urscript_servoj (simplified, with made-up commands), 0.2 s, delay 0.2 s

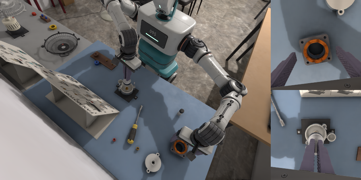R joints 126 -7 -107 65 -49 88 -114, 438 85 1109, 0 0 -100, 0 -100 0, 7. L joints 95 69 -83 72 88 -102 16, 474 525 1010, 0 0 -100, 21 -98 0, 102. Torso joints 368. Base. Camera 757 398 1715, -41 -32 -85, -70 71 8
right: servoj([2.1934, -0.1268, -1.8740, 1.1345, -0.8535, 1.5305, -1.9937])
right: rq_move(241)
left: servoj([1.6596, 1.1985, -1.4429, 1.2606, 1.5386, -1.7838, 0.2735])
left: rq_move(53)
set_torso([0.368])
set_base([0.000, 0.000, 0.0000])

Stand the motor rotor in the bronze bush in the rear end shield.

right: servoj([2.1528, -0.1140, -1.8958, 1.2032, -0.8887, 1.4618, -1.9618])
right: rq_move(254)
left: servoj([1.6086, 1.2027, -1.4482, 1.2675, 1.5380, -1.7282, 0.3408])
set_base([0.000, 0.000, -0.0001])
